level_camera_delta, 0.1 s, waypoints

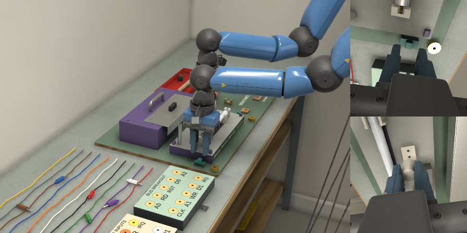R 113 758 1573, 1 100 0, -91 0 42, 20. L 91 802 1388, 0 100 0, 91 0 -42, 26. Base. Camera 873, 1 45 89, 100 -2 0

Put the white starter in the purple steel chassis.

R498510498500499500493 L500500500501500500500 B500500500
